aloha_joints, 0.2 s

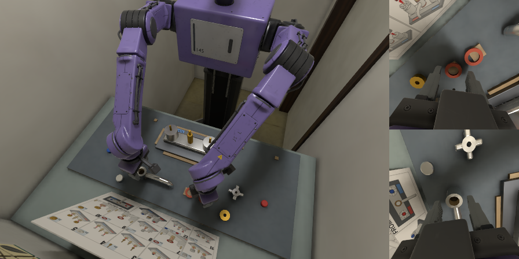R joints 116 -13 10 55 12 -73 130, 626 -94 81, 0 -7 -100, -100 -1 0, 53. L joints 114 3 23 64 -10 -65 -8, 619 148 51, 0 -1 -100, -75 -66 0, 52. Torso joints 766. Base. Camera 798 199 744, -50 -22 -83, -38 92 -2
[1.993, 0.060, 0.407, 1.112, -0.167, -1.137, -0.132, 0.55, 2.023, -0.234, 0.178, 0.953, 0.211, -1.277, 2.278, 0.56, 0.766, 0.000, 0.000, 0.000]

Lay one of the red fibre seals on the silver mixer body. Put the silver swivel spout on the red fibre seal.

[1.967, 0.054, 0.404, 1.091, -0.170, -1.133, -0.137, 0.55, 1.974, -0.241, 0.163, 0.937, 0.193, -1.235, 2.254, 0.56, 0.766, 0.000, 0.000, 0.000]
